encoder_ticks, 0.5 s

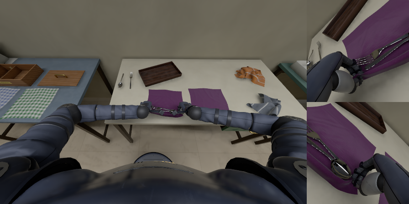R joints 46 52 -91 110 10 -57 83, 460 -197 854, 0 0 -100, 100 4 0, 0, tips 16 44 122, 24 55 125, 6 53 124, -10 43 56, -22 42 51. L joints 51 26 -95 101 12 -71 87, 466 32 854, 0 -1 -100, -100 10 0, 0, tips 16 -45 122, 24 -57 125, 6 -55 124, -11 -43 56, -22 -42 51. Torso joints 825. Base. Head 0 57. Camera 119 0 1523, 54 0 -84, 0 -100 0
2577,2636,1016,3304,2166,1395,2993,0,16,44,122,24,55,125,6,53,124,-10,43,56,-22,42,51,2629,2345,963,3202,2185,1242,3043,0,16,-45,122,24,-57,125,6,-55,124,-11,-43,56,-22,-42,51,825,0,0,2048,2048,2700

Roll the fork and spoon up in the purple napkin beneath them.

2631,2635,1018,3306,2308,1368,2919,0,18,66,112,21,44,120,6,44,119,-11,43,56,-21,41,51,2673,2340,978,3200,2312,1225,2992,0,18,-65,112,21,-45,120,5,-45,119,-11,-43,56,-22,-42,51,825,0,0,2048,2048,2700
